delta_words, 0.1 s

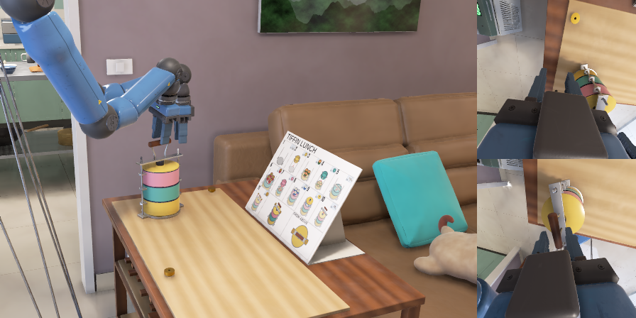R -232 473 1666, -15 98 16, 66 22 -71, 35. L -188 528 1856, 0 100 0, 38 0 -92, 39. Base. Camera 1539, 1 31 95, 100 -3 0

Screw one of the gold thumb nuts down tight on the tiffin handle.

R right 19 up 9 near 20 L right 43 up 15 away 3 tipaway 0 B500500500
